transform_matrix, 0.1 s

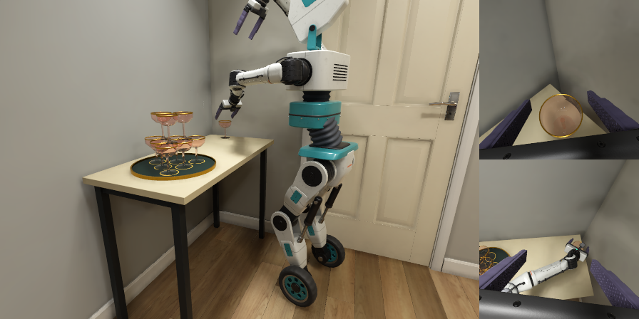R 458 59 1384, 59 7 -80, 7 -100 -4, 128. L 736 -64 907, 72 -26 -65, -34 -94 0, 112. Base. Camera -525 1229 1114, 63 -73 -28, -76 -66 0
right matrix: 0.804 0.072 0.591 0.458 0.035 -0.997 0.073 0.059 0.594 -0.038 -0.804 1.384; gripper: 0.128
left matrix: 0.608 -0.337 0.719 0.736 -0.217 -0.942 -0.257 -0.064 0.764 0.000 -0.646 0.907; gripper: 0.112
base: 0.000 0.000 0.000

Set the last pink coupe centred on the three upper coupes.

right matrix: 0.804 0.071 0.591 0.458 0.035 -0.997 0.073 0.059 0.594 -0.038 -0.804 1.384
left matrix: 0.608 -0.336 0.719 0.737 -0.217 -0.942 -0.257 -0.062 0.764 0.000 -0.646 0.885
